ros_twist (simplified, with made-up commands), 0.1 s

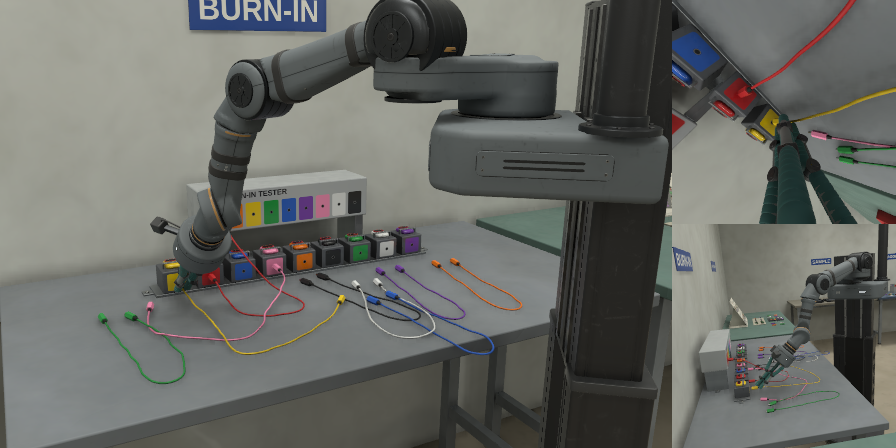R 680 -228 42, 51 -50 -70, -49 50 -71, 8. Base. Camera 113 973 526, 19 -95 -26, -98 -20 0

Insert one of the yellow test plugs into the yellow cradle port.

twist: {linear: {x: 0.018, y: -0.022, z: -0.002}, angular: {x: 0.00, y: 0.00, z: 0.00}}
gripper: {position: 0.000}
cmd_vel: {linear: {x: 0.000, y: 0.000}, angular: {z: 0.00}}
